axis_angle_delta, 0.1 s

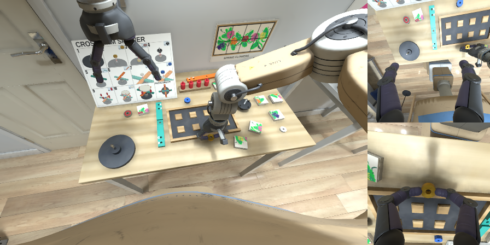R 354 -138 26, 1 0 -100, -14 99 0, 23, tips 0 -21 130, 0 19 130. L 393 119 338, 0 0 -100, 0 -100 0, 126, tips 0 75 146, 0 -74 147. Base. Camera 90 -5 581, 54 -3 -84, -6 -100 0

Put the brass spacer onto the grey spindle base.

right position: 0.0 0.0 0.2; rotation: -0.33 0.94 -0.05 0.1; gripper: 0.9; thumb: 0.0 0.6 -0.3; index: 0.0 -1.0 -0.4
left position: 0.0 0.0 0.0
